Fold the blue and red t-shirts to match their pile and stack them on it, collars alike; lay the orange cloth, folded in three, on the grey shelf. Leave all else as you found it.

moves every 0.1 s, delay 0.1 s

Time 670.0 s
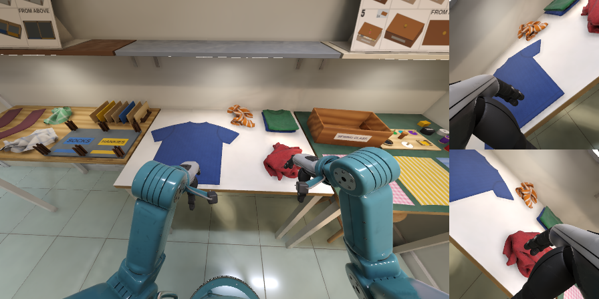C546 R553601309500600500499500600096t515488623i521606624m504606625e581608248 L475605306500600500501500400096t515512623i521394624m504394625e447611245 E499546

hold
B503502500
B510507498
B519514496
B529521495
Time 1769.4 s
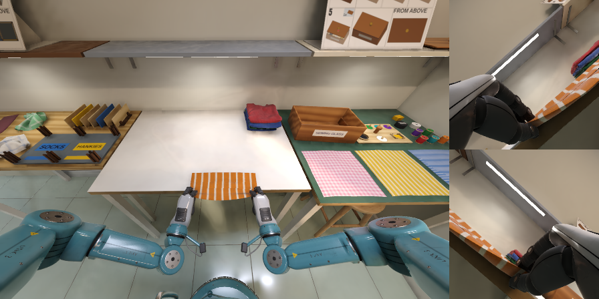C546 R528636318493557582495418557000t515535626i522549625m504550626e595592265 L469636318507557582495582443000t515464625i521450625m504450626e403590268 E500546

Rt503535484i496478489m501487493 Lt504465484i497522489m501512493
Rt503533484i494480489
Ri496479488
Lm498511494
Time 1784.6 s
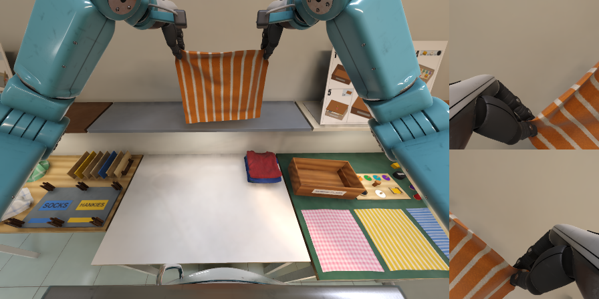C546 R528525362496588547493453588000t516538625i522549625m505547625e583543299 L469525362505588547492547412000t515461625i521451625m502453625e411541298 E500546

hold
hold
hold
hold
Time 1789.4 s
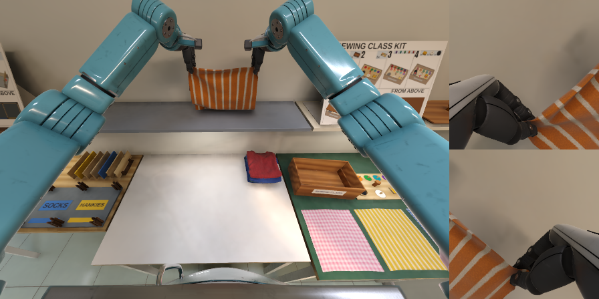C546 R528547391497595532493468594000t516538625i522549625m505547625e571543302 L470547391503595531491532406000t515461625i521451625m502453625e425542302 E500546

R500513486494500499500 L500513486494500501500
R500513486493500499500 L500513486494500500500
R500513486493500500500 L500514486494500500500
R500514487494500500500 L500513487494500501500
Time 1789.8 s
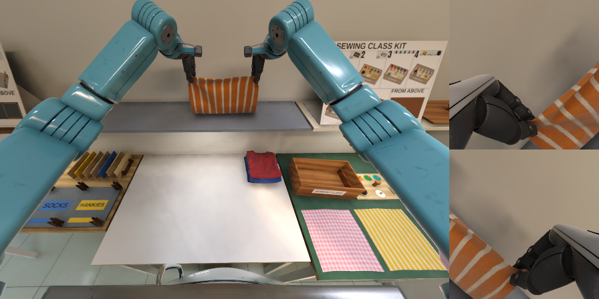C546 R528552385498597523492477597000t516538625i522549625m505547625e572546301 L470553385502597523491524403000t515461625i521451625m502453625e423545302 E500546

R501514487494500499500 L500514487493500501500
R500514487493500499500 L500514487493500501500
R500514487492500500500 L500514487493500501500
R500514488492500500500 L500515488492500501500
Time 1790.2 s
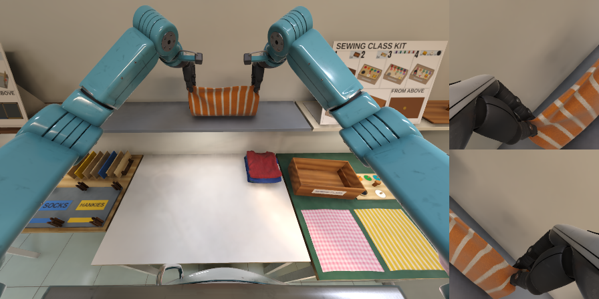C546 R528559379499599514492486599000t516538625i522549625m505547625e574549301 L470559379501599514491514401000t515461625i521451625m502453625e422548301 E500546

R500514489491500499500 L500515489491500500500
R500515490490500499500 L500515490490500500500
R500515491490500499500 L500514491490500501500
R500512493492499499500 L500511493492500501500
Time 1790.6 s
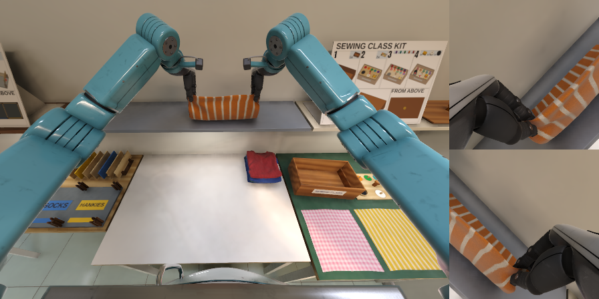C546 R528565374500600500492500600000t516538625i522549625m505547625e573550301 L470565374500600500491500400000t515461625i521451625m502453625e423549301 E500546

R500507495495499499500 L501507495494500501500
R499503498497500500500
L500501500
R500500500
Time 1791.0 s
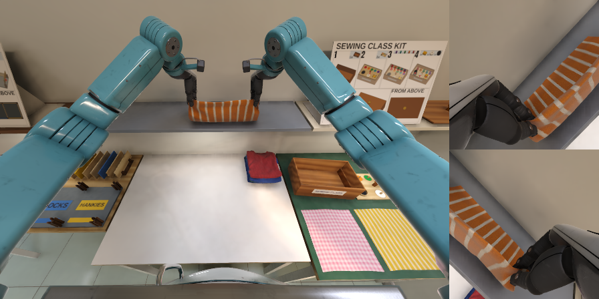C546 R528567372500600495492505600000t516538625i522549625m505547625e572550301 L470567373499600495491495401000t515461625i521451625m502453624e424549301 E500546

hold
hold
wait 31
R500500504498500500500 L500500503498500500500
R500501508496500499500 L500501507496500500500
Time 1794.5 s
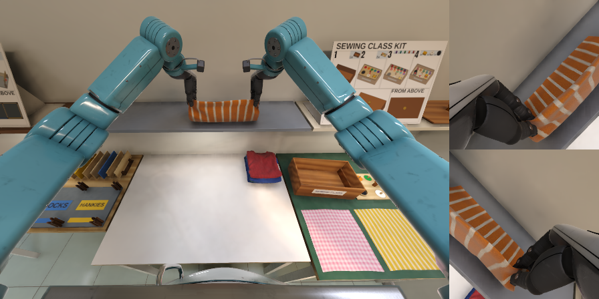C546 R528567372500600495492505600000t516538625i522549625m505547625e571550301 L470567373499600495491494401000t515461625i521451625m502453624e425548302 E500546

R500503511495500499500 L500503512494500500500
R500504514494500499500 L501504514494500501500
R501505515495500500500 L501504515495500501500
R501504514497500500500 L501505514
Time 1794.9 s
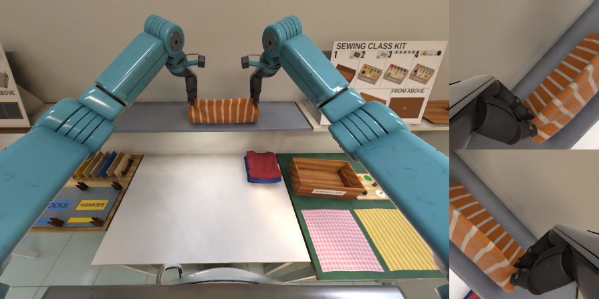C546 R528569377501599486492514599000t516539625i522549625m505547625e563544302 L470568377499599486491486401000t515461625i521451625m502453624e433542303 E500546

R500505513 L500506513499500500500
R500505513 L500506513
R500506513 L500506513501500500500
R500507513501500500500 L500506513
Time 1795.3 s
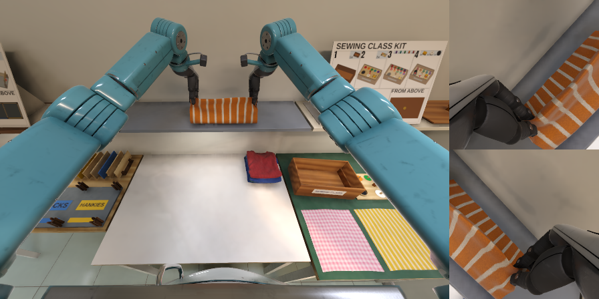C546 R528571383501599484492516598000t516539625i522549625m505547625e556538303 L470571383499599484491484402000t515461625i521451625m502453624e440538303 E500546

R499508512502500500500 L500508512
R499508512 L500508512502500500500
R501509510503500500500 L500509511503500500500
R500509509504500500500 L499509510504500500500
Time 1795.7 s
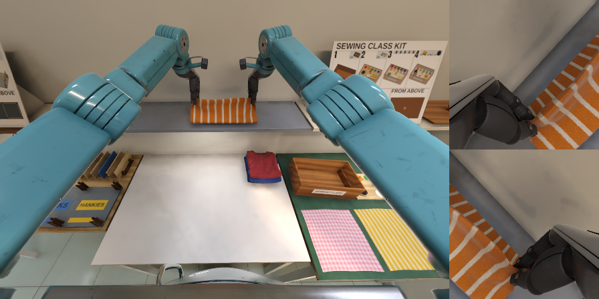C546 R528574388501599486492514599000t516539625i522549625m505547625e548533302 L470574388499599486491486401000t515461625i521451625m502453624e449533302 E500546

R501511510505500500500 L501510510505500500500
R500510511505500500500 L500510510505500500500
R500511510505500501500e504508501 L499511509506500500500
R499510509506500501500e513514503 L499512508506500500500
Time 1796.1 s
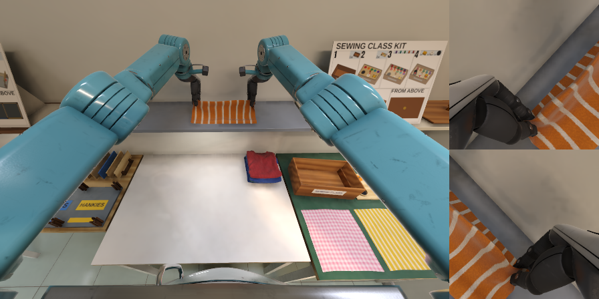C546 R528579392501600493492507599000t516539625i522549625m505547625e548536302 L470579393499600493491493401000t515461625i521451625m502453625e448536303 E500546

R500512508505500500500e515515501 L500513507505500499500e488513501
R500515506504500500500e511514501 L501514507504500499500i497522488
R500513506505500501500e511513502 L500512506505500499500
R500513505504500501500 L500513504505500499500
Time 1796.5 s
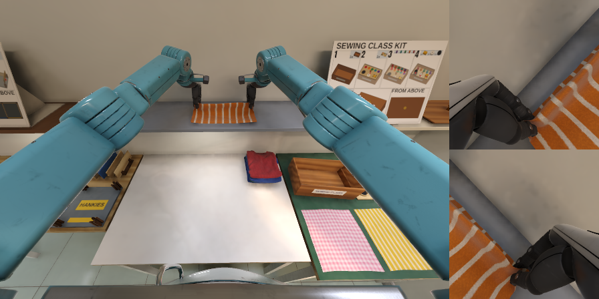C546 R528583395500600500492500600000t516539625i522549625m505547625e553541302 L470583396500600500491500400000t515461625i521451625m502453625e444542303 E500546

R500509503504500501500 L499509504504500500500
R500508501 L500508502502500500500
R501504501 L501504501
hold
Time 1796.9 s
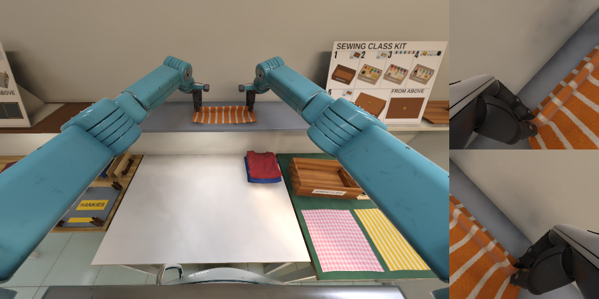C546 R528588397499600505492495600000t516539625i522549625m505547625e555545302 L470588397500600505491505401000t515461625i521451625m502453625e442545303 E500546

hold
hold
hold
hold
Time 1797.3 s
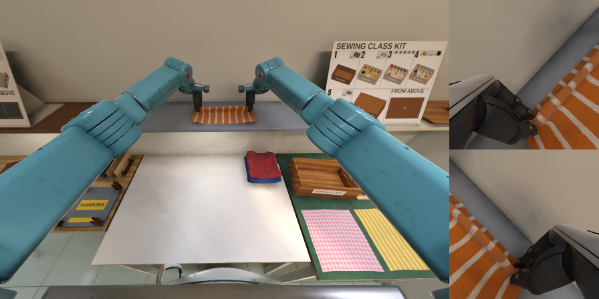C546 R528588397499600505492495600000t516539625i522549625m505547625e555545302 L470588397500600505491505401000t515461625i521451625m502453625e442545303 E500546

R500502500
hold
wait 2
R500501500502500500500t503528487i497481491m500492495 L499500501502500500500t504471487i497519491m502507496
R499500499504500500500t501512494i498496497m499504498 L499499501504500500500t502488494i499503498m502497499
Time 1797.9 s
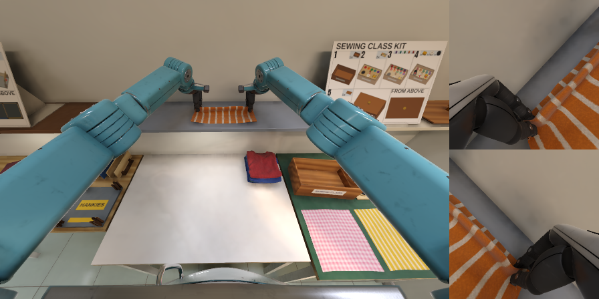C546 R528588397499600505492495600000t516539625i522549625m505547625e556546302 L470588397500600505491505401000t515461625i521451625m502453625e441546303 E500546

R499500501505500500500t499493499i499513501m499516500 L499499502505500499500t501507499i500487501m500483501
R500499503505500501500t499486500i500518500m498521500 L500500504504500499500t500514500i500482501m501479502
R499499505504500501500t499483501i500519500m499520501 L500500506504500500500t500517500i499481500m501481500
R500499506504500500500t500488501i500512499m500511500 L501498506505500500500t500512501m501490500
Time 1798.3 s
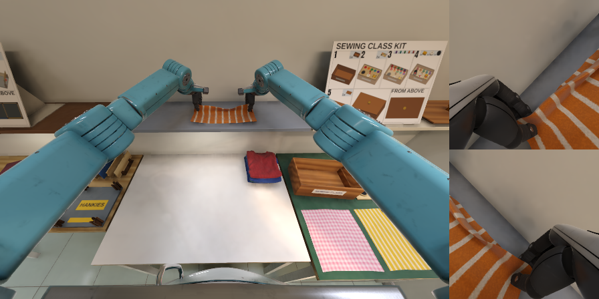C546 R528588398499599512492488599016t515531624i521562626m504563625e561548302 L470588399501599512491512401016t515468624i522438626m503437626e438548303 E500546

R500498507505500500500t500496500i500504499m500503500 L501498506505500500500t500504500i500495499m501497499
R500498507505500501500i500499500 L500499506504500499500
R500498506504500501500t500501500 L500499507504500499500i500501500
R500499506504500500500m500499500 L501499507505500500500i500501500
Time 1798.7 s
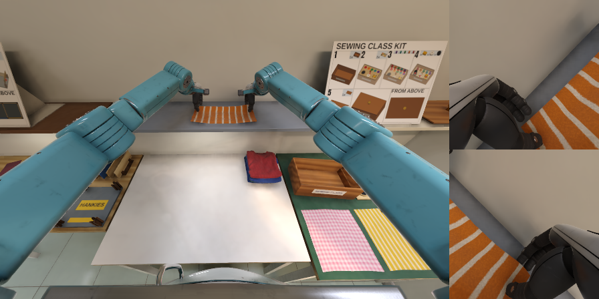C546 R528587401498598519492481598030t515524624i521569625m504570625e560549302 L470587402502598518491518402030t515476624i521430625m504431625e438549303 E500546

R499499507505500500500 L501499506505500500500
R499499506505500501500 L500499506504500499500
R500499505504500501500 L499499505504500499500
R501499504504500500500 L500499504505500500500
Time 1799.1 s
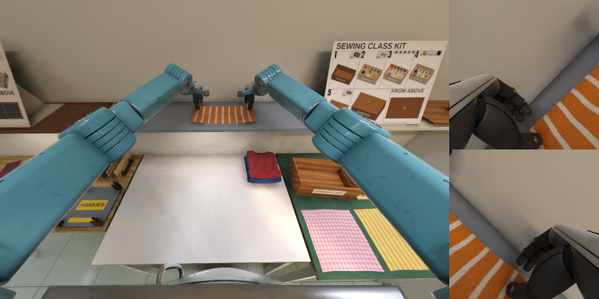C546 R527587404497597525492475596029t515525624i521569626m504569625e560550302 L470586405502597525491525403030t515476624i521431625m504431625e438550303 E500546

R500500503505500500500 L500499503505500500500
R500500503505500501500 L500499503505500500500
R500499503504500501500 L500500503504500500500
R500499503504500500500 L500500503504500499500
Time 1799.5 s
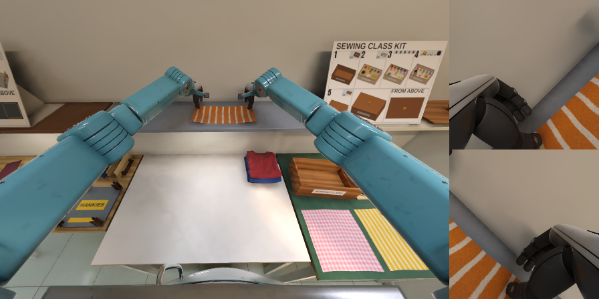C546 R528586406497595531493469595029t515525624i521569626m504569625e562551302 L470586407503595532491532406030t515476624i521431625m504431625e436551302 E500546

R500500503505500500500 L500500503505500499500
R500500503505500500500 L500500503505500499500
R500500503504500500500 L500499503504500500500
R500499503504500501500 L499499503504500500500
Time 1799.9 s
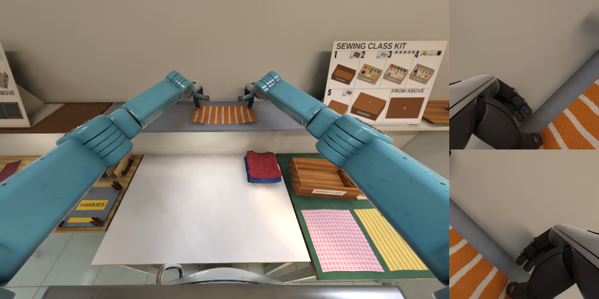C546 R527586407497593538492462592029t515525624i521569626m504569625e563553301 L470586408504593538492538408030t515476624i521431625m504431625e434553302 E500546

R500497503 L500497503
R500493502501500500500 L500494502
R500488500 L500489500
R500487499 L499487499
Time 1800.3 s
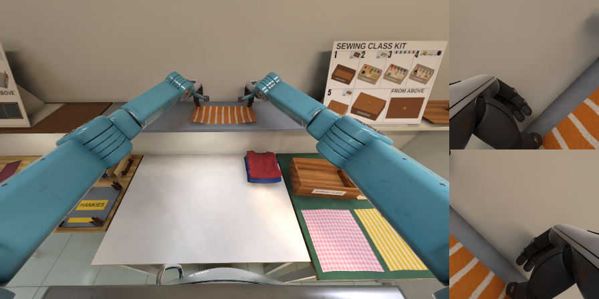C546 R527584408497591540493459591029t515525624i521569626m504569625e564552301 L470584409504591540492540409030t515476624i521431625m504431625e434553302 E500546

R500491499 L500490499
hold
hold
hold
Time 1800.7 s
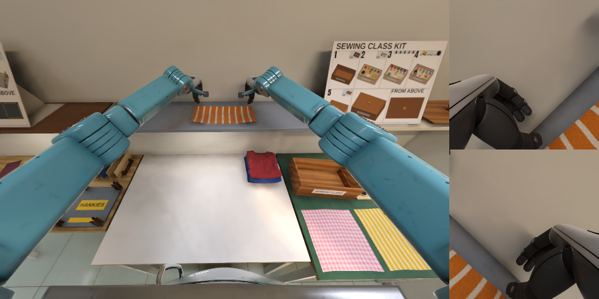C546 R528581408497591540493459591029t515525624i521569626m504569625e564551301 L470580409504591540492540409030t515476624i521431625m504431625e433552302 E500546

L500500500
hold
R499499500
L500500499
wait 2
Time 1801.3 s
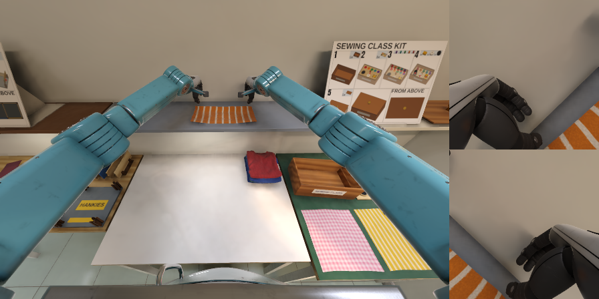C546 R527580408497591540493459591029t515525624i521569626m504569625e564551302 L470580409504591540492540409030t515476624i521431625m504431625e433552302 E500546

hold
R501496495501499500500t500494500i500506500m500506500 L498496496501503500500t500506500i500494500m500494500
R502492489501498500500t500489500i500512500m500511500 L495492490502506500500t500512500i500488500m500488500
R503489483501496500500t500484500i500516500m500516500 L491488484503509499500t500516500i500484500m500484500e463503494
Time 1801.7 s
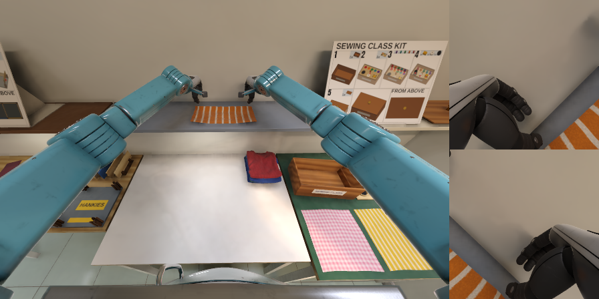C546 R528579406496591541491459591038t515520624i521574626m504574625e568552301 L469579407505591541488542410039t515480624i521426625m504426625e428553301 E500546

R503487480502495500500e531502494 L489486480503511499500t500512500
R504489478502495501500e532501493 L488489479503513499500
R504492477501495501500 L488493481504514499500
R504496478501495500500 L488498483504514499500
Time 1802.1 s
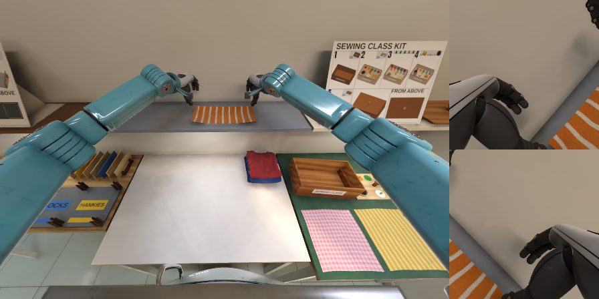C546 R529574397493590544485456588062t515508624i521585626m504585625e581553298 L465574398514588545473547416062t515492624i521415625m504414625e411554297 E500546

R504497479501496500500 L488499484503514498500
R503499480500496501500 L488501485502514498500
R503499481500496501500 L488501487503514498500
R504500481500496500500 L488502488503514498500
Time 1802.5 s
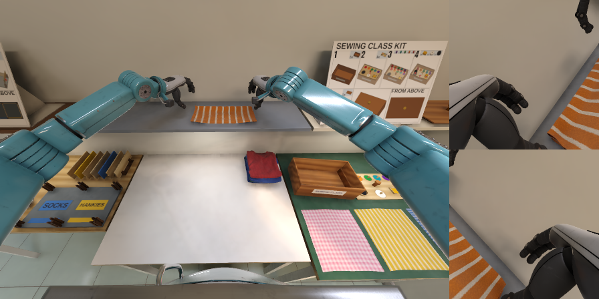C546 R530573388489589544480454587062t515508624i521585626m504585625e590556294 L460574392525586545457552426063t515492624i521414625m504414625e401555291 E500546

R504500481501496500500 L488502489502514498500
R503500480501496500500 L489502489502514498500
R503500479500496500500 L490502489502514498500
R503500478500495500500 L490502489503514497500
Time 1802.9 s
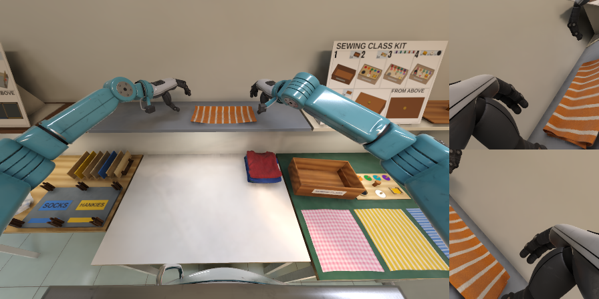C546 R531573379487588545475453585062t515508624i521585626m504585625e598557289 L455575387537583541445555438063t515492624i521414625m504414625e397558288 E500546

R504500477501495501500 L490502489503514497500
R504502475501496501500 L490504490502514498500
R504502473501496500500 L491504490502515498500
R503503473501496500500e518499485 L492505490502514498500
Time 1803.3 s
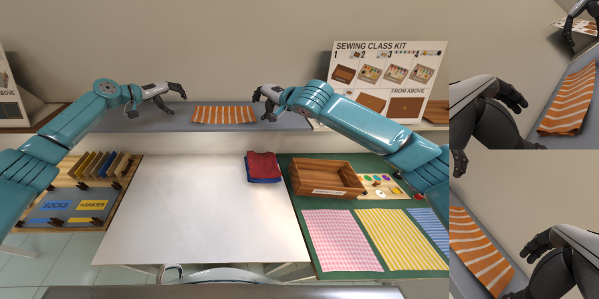C546 R533573368484587546470452582062t515508624i521585626m504585625e605559283 L452576382548580536435560453063t515492624i521414625m504414625e398563287 E500546

R503503473500496501500 L492506491501513498500
R503504472500496501500 L493507492501513497500
R503505473500496500500 L494507493501513497500
R503503479500497500500 L495505494501510499500
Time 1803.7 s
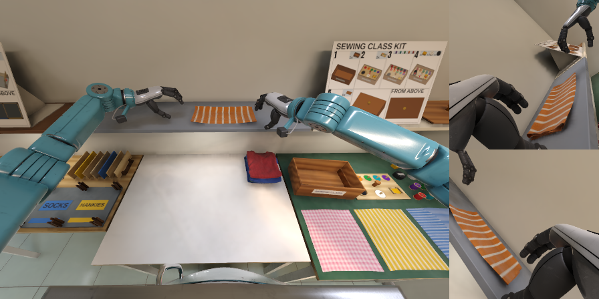C546 R534575356480587546465450580062t515508624i521585626m504585625e613559276 L449579378558577527430564467063t515492624i521414625m504414625e403563290 E500546

R502502486500498500500 L497503496500507499500
R501501493 L498502498
R500501498500499500500
hold
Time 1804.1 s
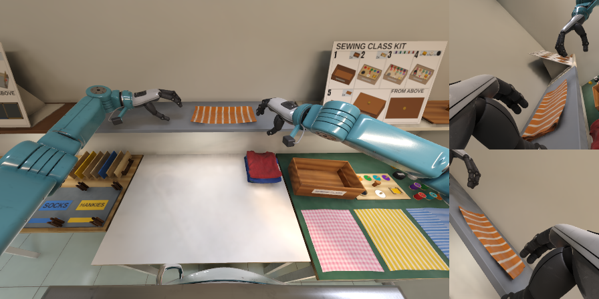C546 R534576352479587545464450579062t515508624i521585626m504585625e615559274 L448579377560576524429565472063t515492624i521414625m504414625e405561292 E500546

hold
B499500500
B493500500
B481500500
B467500500
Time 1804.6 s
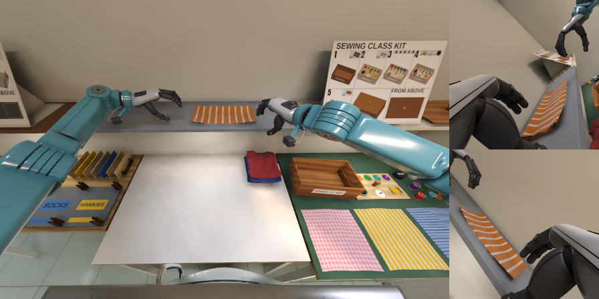C546 R534576352479587545464450579062t515508624i521585626m504585625e615559271 L448580377560577523429564471063t515492624i521414625m504414625e405561289 E500546

B455500500
B447500499
B442500499
B440500500
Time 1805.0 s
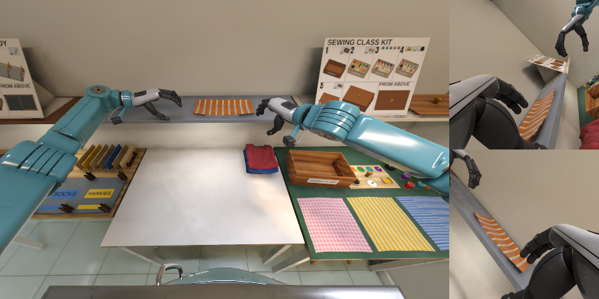C546 R534576353479587545464450579062t515508624i521585626m504585625e615559270 L448579377560577523429564472063t515492624i521414625m504414625e405561289 E500546

B442500500
B448500500
B456500500
B466500499
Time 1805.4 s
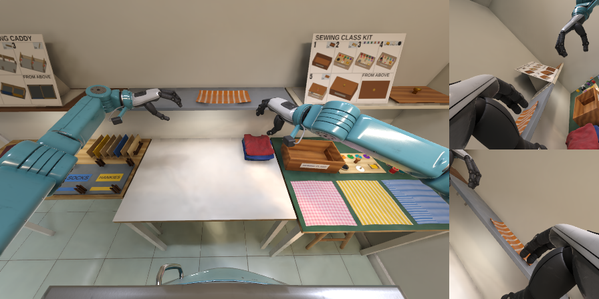C546 R534575353479587546464450579062t515508624i521585626m504585625e615559272 L448579377560577524429564472063t515492624i521414625m504414625e405561291 E500546

B479500499
B492500500
hold
hold
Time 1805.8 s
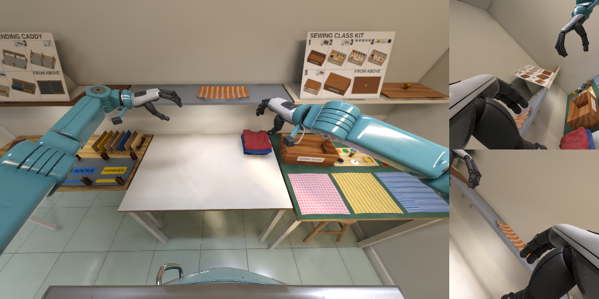C546 R534575353479587545464450579062t515508624i521585626m504585625e615559275 L448579377560577524429564472063t515492624i521414625m504414625e405561293 E500546

hold
hold
hold
hold
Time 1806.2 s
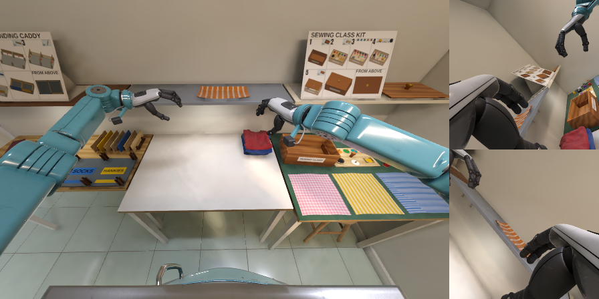C546 R534576353479587545464450579062t515508624i521585626m504585625e615559274 L448579377560577524429564472063t515492624i521414625m504414625e405561292 E500546

hold
hold
hold
hold
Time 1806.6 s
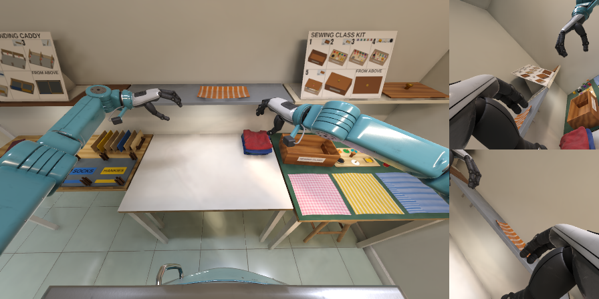C546 R534576353479587545464450579062t515508624i521585626m504585625e615559274 L448579377560577523429564471063t515492624i521414625m504414625e405561292 E500546

hold
hold
hold
hold
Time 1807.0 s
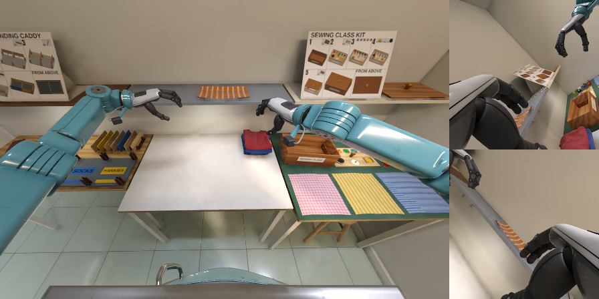C546 R534576353479587545464450579062t515508624i521585626m504585625e615559274 L448579377560577523429564471063t515492624i521414625m504414625e405561292 E500546

hold
hold
hold
hold
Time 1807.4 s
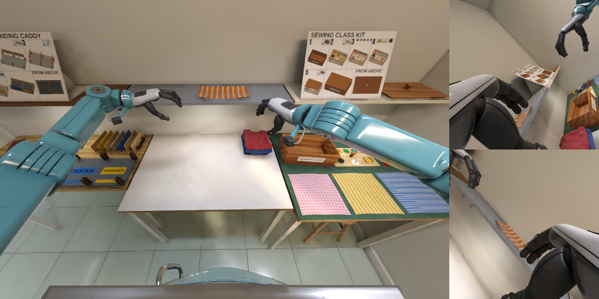C546 R534576353479587545464450579062t515508624i521585626m504585625e615559274 L448579377560577523429564471063t515492624i521414625m504414625e405561292 E500546

hold
hold
hold
hold
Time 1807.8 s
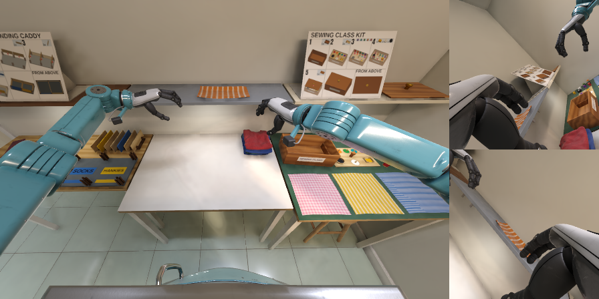C546 R534576353479587545464450579062t515508624i521585626m504585625e615559274 L448579377560577523429564471063t515492624i521414625m504414625e405561292 E500546

done
